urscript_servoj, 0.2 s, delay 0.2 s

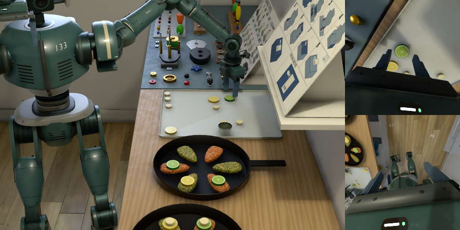R joints 159 15 -117 76 -27 105 -126, 346 -67 475, 0 0 -100, 0 -100 0, 110. L joints 50 129 -101 84 126 -53 43, 20 707 45, 1 0 -100, 97 24 1, 57. Torso joints 392. Base. Camera 1650 70 1014, -82 20 -53, 24 97 -1
servoj([2.7667, 0.2576, -2.0372, 1.3273, -0.4664, 1.8365, -2.2059]) # right
rq_move(0) # right
servoj([0.8743, 2.2547, -1.7694, 1.4596, 2.2040, -0.9337, 0.7559]) # left
rq_move(124) # left
set_torso([0.392])
set_base([0.000, 0.000, 0.0000])

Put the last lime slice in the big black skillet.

servoj([0.9046, 2.2152, -1.8304, 1.4404, 2.2022, -0.8887, 0.7517]) # left
rq_move(131) # left
set_base([0.000, 0.000, -0.0004])
